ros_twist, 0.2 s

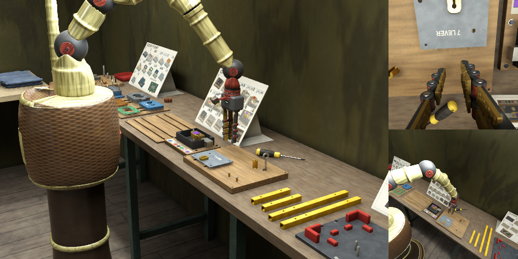R 632 -183 103, -1 1 -100, -25 97 1, 28. Base. Camera -19 -1983 801, 25 91 -33, 96 -27 -1

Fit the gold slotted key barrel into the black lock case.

twist: {linear: {x: 0.084, y: -0.246, z: 0.015}, angular: {x: 0.00, y: 0.00, z: 0.00}}
gripper: {position: 0.028}
cmd_vel: {linear: {x: 0.000, y: 0.000}, angular: {z: 0.00}}
